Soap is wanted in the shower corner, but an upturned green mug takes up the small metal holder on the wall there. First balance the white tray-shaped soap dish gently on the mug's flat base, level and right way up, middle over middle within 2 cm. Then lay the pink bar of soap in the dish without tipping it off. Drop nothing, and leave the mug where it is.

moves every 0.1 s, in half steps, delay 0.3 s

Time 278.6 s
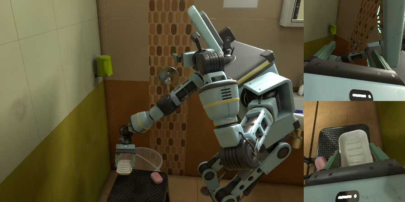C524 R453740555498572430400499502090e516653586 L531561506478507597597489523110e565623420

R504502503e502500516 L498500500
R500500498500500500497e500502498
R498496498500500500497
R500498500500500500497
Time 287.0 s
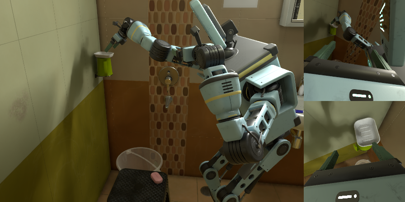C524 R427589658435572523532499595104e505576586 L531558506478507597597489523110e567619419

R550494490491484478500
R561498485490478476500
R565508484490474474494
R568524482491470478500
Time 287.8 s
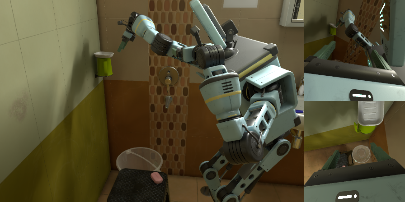C524 R448592652452588498504505600091e508568588 L531558506478507597597489523110e567619419

R551594469496464501497
R543596470495464505500e497526481
R539598468495466505497e502508488
R535598467493468507500e499508494
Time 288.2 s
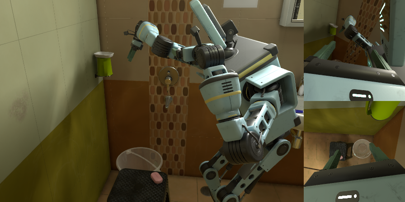C524 R460609646457588483478508597085e508572582 L531558506478507597597489523110e567619419

R534598465493468509500e494516499
R530600464493468509500e495506509
R528602462493468509496e492508515
R526598462493470509500e485528516
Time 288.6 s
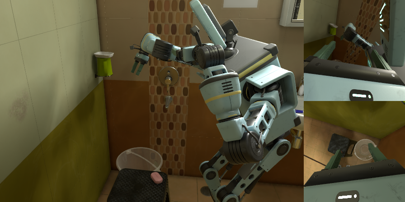C524 R468630639457585468454510588082e507575581 L531558506478507597597489523110e567619419

R526600460493470507497e482548513
R527602458491470507500e482554511
R525598455491470509500
R525596455491470509500
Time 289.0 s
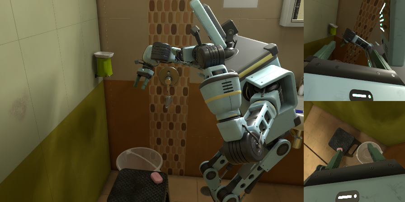C524 R474652630461580454435511575075e505580583 L531558506478507597597489523110e567619419

R523596453491470507496
R524598451493470505500
R524596451493468505500
R526596447493468505500
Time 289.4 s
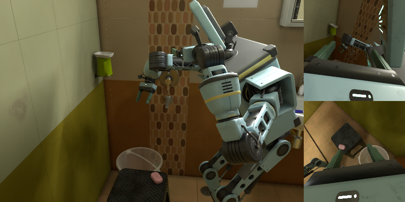C524 R479676619469573440418511556071e502595585 L531558506478507597597489523110e566619419

R524594447493470505500e506566499
R525594445493470505500
R525594445495468505500
R527594441497468504500
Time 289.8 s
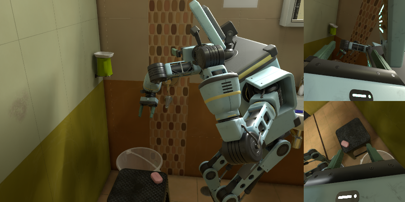C524 R484694609480570431408510537071e502610584 L531558506478507597597488523110e567619419

R525590441497468504500
R526588439497466504500
R526588439499466504500
R526586437501466504500e540566474
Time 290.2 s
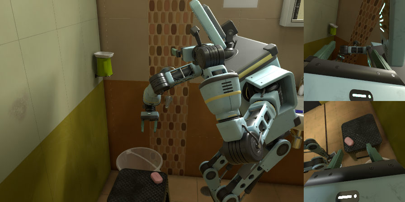C524 R489714597495567426401508513071e506625582 L531558506478507597597489523110e567619419

R526584435503466505500e544564474
R527582431503466507500
R527580431505466507500
R526576435505468507500
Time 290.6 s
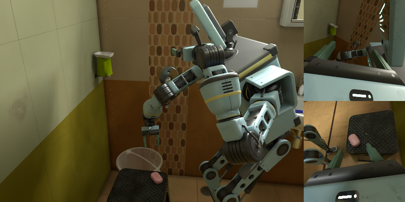C524 R495733584513567427401505487071e514639577 L531558506478507597597489523110e567619419

R521566441505470509500
R517548454503478507500
R510530471503486505500
R504514486
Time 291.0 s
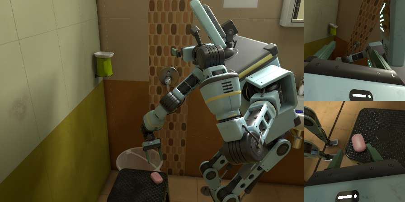C524 R501751568528571435408501461071e522649575 L531558506478507597597489523110e567619419

hold
hold
hold
R499504494
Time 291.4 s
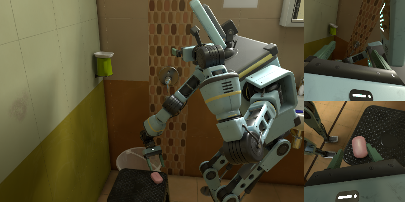C524 R502753565530572437410500457071e524651575 L531558506478507597597489523110e567619419

R497512483
R494524473500502500500
R493534467
R498536473
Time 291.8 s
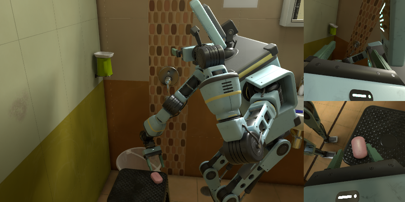C524 R501755563530572437409500458071e524652576 L531558506478507597597489523110e567619419

R502536484500502500500
R501528492
R501520494
R499510496
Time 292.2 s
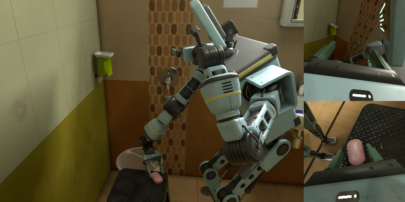C524 R501763558529572437409501459071e527658582 L531558506478507597597489523110e567619419

hold
R500500500
R500500500500500502497
R500500500500500502497
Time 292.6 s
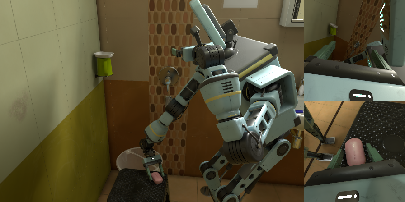C524 R501765557529572437409500459071e528661586 L531558506478507597597489523110e567619419

R500500500500500500497
R500500500500500500497
R500500500500500500497
R500500500500500500497
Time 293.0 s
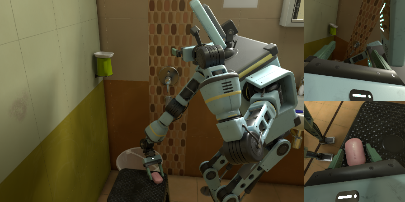C524 R501765557528572437409500459066e528661585 L531558506478507597597489523110e567619419

R500500500500500500497
R500500500500500500497
R500500500500500500497
R500500500500500500497
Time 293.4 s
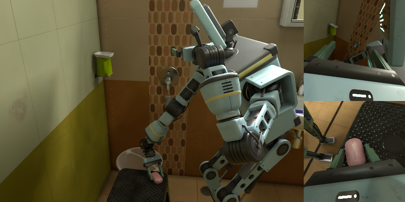C524 R501765558528572437409500459059e528661585 L531558506478507597597489523110e567619419

R500500500500500500497
hold
R500500500500500500497
R500500500500500500497
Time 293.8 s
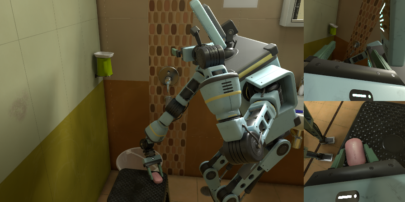C524 R501765557528572437409500459056e528661585 L531558506478507597597489523110e567619419

R500500500500500500497
R500500500500500500497
R500500500500500500497
R498498502500500500497
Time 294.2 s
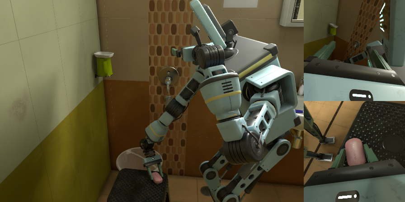C524 R501765557528572437409500459056e528661585 L531558506478507597597489523110e567619419

R489490506500502500497
R476478514500504500497
R460460524500506500497
R446442536500510500497
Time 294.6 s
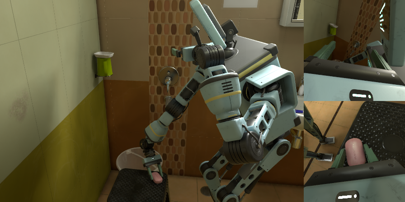C524 R500764558528572437409500459055e527660585 L531558506478507597597489523110e567619419

R439426543500514500497
R436420545500516498497
R438416545500518498497
R442416548500520500497
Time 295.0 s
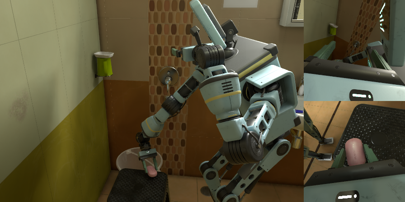C524 R490752565523572435406499466055e521652582 L531558506478507597597489523110e567619419

R448412547500522500497e465436491
R450410547500524500497e467434493
R452410547500526500497e470434495
R454408548500528500497
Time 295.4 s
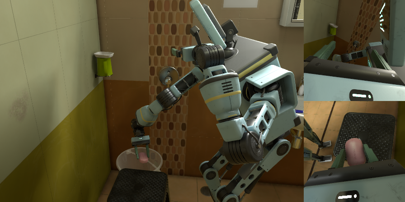C524 R477734575513572432402500481055e513639579 L531558506478507597597489523110e567619419

R458406546500528500497
R460406547500528498497
R460406547500528498497
R460404549500530500497
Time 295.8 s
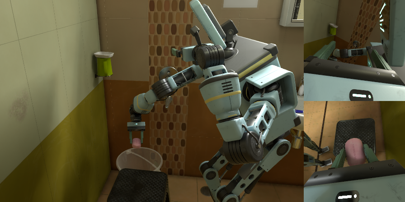C524 R468714585499572431400499501055e508625578 L531558506478507597597489523110e567619419

R464404549500530500497
R466402549500530500500
R466404549500532500497e490432511
R466402549500532500497e495428509
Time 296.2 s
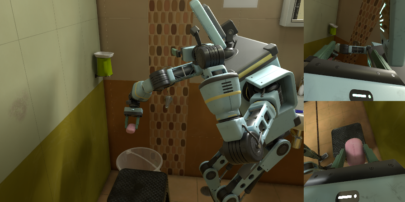C524 R459691597482572433403500526055e505611578 L531558506478507597597489523110e567619419

R468402550500532500497e499432508
R468402550500532500497e500436510
R468402552500534500500e502436510
R470402552500534500497
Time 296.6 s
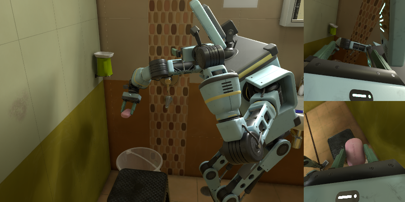C524 R452672606468572438411500546055e504596580 L531558506478507597597489523110e567619419

R472400550500532500497
R472400550500534500497
R472402550500534502497
R472400552502534502500
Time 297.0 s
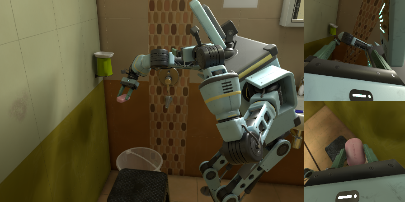C524 R446651617454572448425500566055e505583581 L531558506478507597597489523110e567619419

R474402553502534500500e515448508
R474400551500534500500
R474400553500534500497
R474404553500534500497
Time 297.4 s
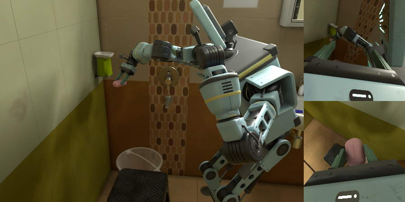C524 R440630628443572461444500583055e508572583 L531558506478507597597488523110e567619419

R476400553500536502497
R478400551500534502497
R478404549502532500497
R479412547502530500497e509474522
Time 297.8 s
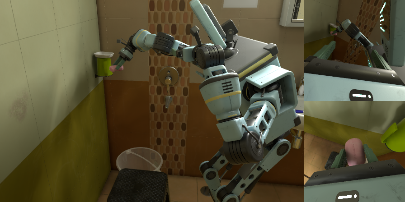C524 R434606641434572479470500595055e510565585 L531558506478507597597489523110e567619419

R484436536500524502497
R492458523500516502497
R497478510500508500497
R498494502500502500497
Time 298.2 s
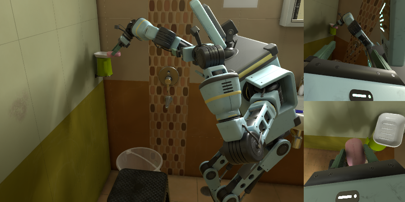C524 R431590650431572492489500599055e512559590 L531558506478507597597489523110e567619419

R500500500500500500497
hold
R500500502
R490500511
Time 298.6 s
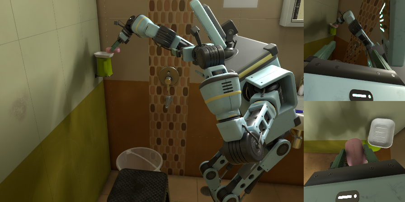C524 R430588651431572494491500600055e512559590 L531558506478507597597489523110e567619419

R480502523
R467502545
R454502564500500502500
R446504573
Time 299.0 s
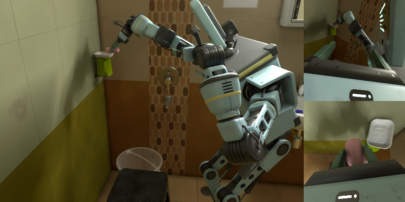C524 R428589653431572494491500600055e511560593 L531558506478507597597489523110e567619419

R444506574
R447514569
R452528563502500502500
R467536543
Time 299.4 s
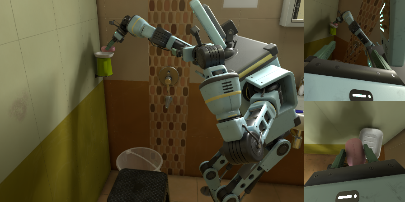C524 R418590667431572494491500600055e507564614 L531558506478507597597489523110e567619419

R487536518
R496526501
R499516496
R500508500
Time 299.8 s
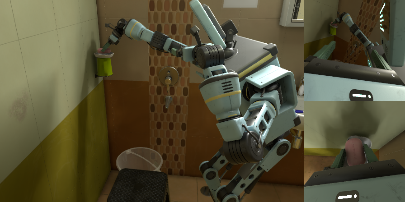C524 R411597677431572494491499600055e506572629 L531558507478507597597489523110e567619419

hold
hold
hold
R500500500500500500510
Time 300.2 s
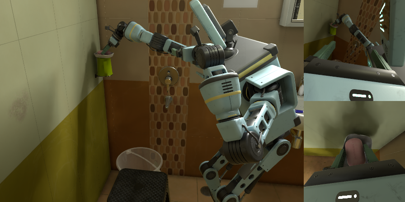C524 R411599677430572494491499600055e505573628 L531558506478507597597489523110e567619419

R500500500500500500504
R502498500
R502490500
R506478499
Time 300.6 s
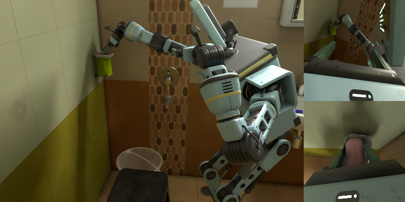C524 R411599677431572494491499600059e505573628 L531558506478507597597489523110e567619419

R515464496
R528458490
R547466481
R563478469
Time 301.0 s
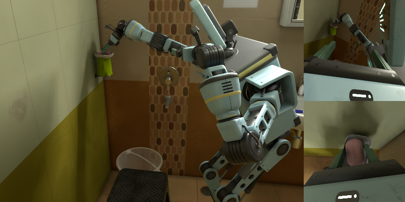C524 R412594676430572494491499600059e506570627 L531558506478507597597489523110e567619419

R573484463
R581488460500500498540
R579490462500500498540
R570492464500500498540
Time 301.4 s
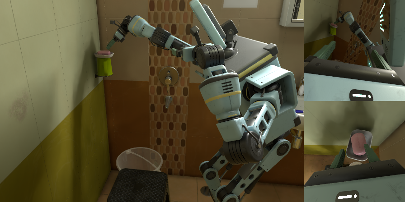C524 R425589671430571494491499600059e508562611 L531558506478507597597489523110e567619419

R555496474500500498531e521476455
R537498483
R518498491
R505500497
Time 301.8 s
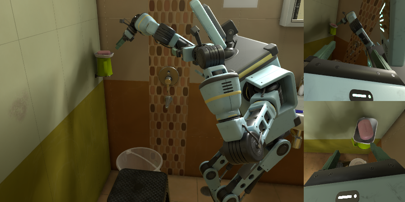C524 R440587663430571495492499600110e512556597 L531558506478507597597489523110e567619419

hold
hold
hold
hold
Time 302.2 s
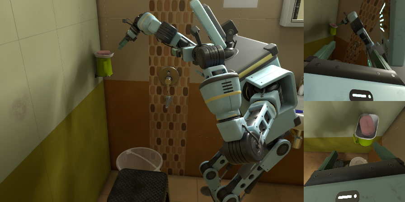C524 R441587662431572495491499600110e513555595 L531558506478507597597489523110e567619419

hold
hold
hold
hold
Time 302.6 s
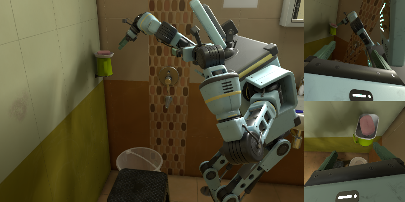C524 R442587662431572495491499600110e513555595 L531558506478507597597489523110e567619419

hold
hold
hold
hold
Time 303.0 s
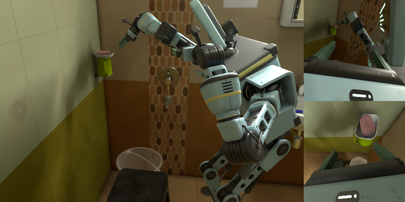C524 R441587662431572495491499600110e513555595 L531558506478507597597489523110e567619419

hold
hold
hold
hold
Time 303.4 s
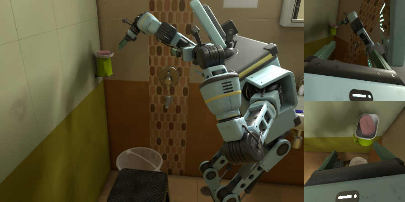C524 R442587662431572495491499600110e513555595 L531558506478507597597489523110e567619419

hold
hold
hold
hold
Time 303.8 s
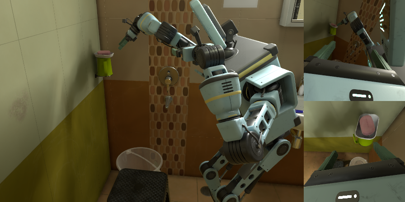C524 R442587662431572495491499600110e513555595 L531558506478507597597489523110e567619419

done
